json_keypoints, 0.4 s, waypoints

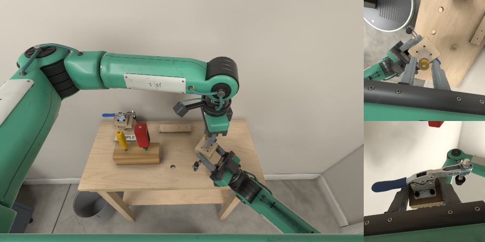R 442 -80 212, 49 71 51, -83 56 1, 56. L 441 -82 289, 0 1 -100, 99 12 0, 29. Base. Head 0 50. Camera 132 -2 730, 64 0 -77, 0 -100 0
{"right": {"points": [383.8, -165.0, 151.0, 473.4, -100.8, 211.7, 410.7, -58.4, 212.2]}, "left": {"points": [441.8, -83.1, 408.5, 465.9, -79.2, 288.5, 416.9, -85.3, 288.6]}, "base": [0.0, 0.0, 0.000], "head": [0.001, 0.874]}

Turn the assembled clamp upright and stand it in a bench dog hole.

{"right": {"points": [384.4, -165.0, 151.7, 469.6, -97.1, 211.8, 414.9, -60.8, 212.6]}, "left": {"points": [441.8, -83.4, 408.7, 465.4, -77.4, 288.6, 417.0, -87.4, 288.8]}, "base": [0.1, -0.2, 0.000]}
